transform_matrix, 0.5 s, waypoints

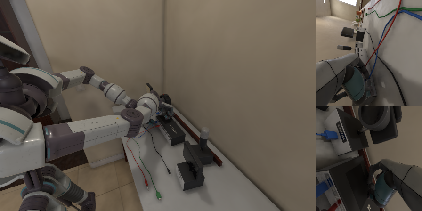R 792 265 90, 11 -58 -81, 95 31 -9, 0, tips 22 54 130, 34 64 130, 9 55 80. L 672 334 34, 72 7 -69, -16 99 -6, 0, tips 25 -45 132, 28 -66 134, 9 -54 80. Base. Camera 362 -608 805, 30 81 -51, 94 -35 -1
right matrix: -0.301 0.947 0.108 0.792 0.757 0.306 -0.577 0.265 -0.580 -0.092 -0.809 0.090; gripper: 0.000; thumb: 0.022 0.054 0.130; index: 0.034 0.064 0.130; middle: 0.009 0.055 0.080
left matrix: -0.681 -0.157 0.715 0.672 -0.149 0.986 0.075 0.334 -0.717 -0.056 -0.695 0.034; gripper: 0.000; thumb: 0.025 -0.045 0.132; index: 0.028 -0.066 0.134; middle: 0.009 -0.054 0.080
base: 0.000 0.000 0.000

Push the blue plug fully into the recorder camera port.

right matrix: -0.313 0.945 0.099 0.792 0.745 0.309 -0.591 0.264 -0.589 -0.112 -0.801 0.080; gripper: 0.015; thumb: 0.022 0.032 0.133; index: 0.029 0.084 0.135; middle: 0.009 0.054 0.089
left matrix: -0.686 -0.157 0.710 0.672 -0.153 0.986 0.070 0.336 -0.711 -0.060 -0.700 0.032; gripper: 0.010; thumb: 0.024 -0.036 0.133; index: 0.026 -0.081 0.135; middle: 0.009 -0.055 0.089
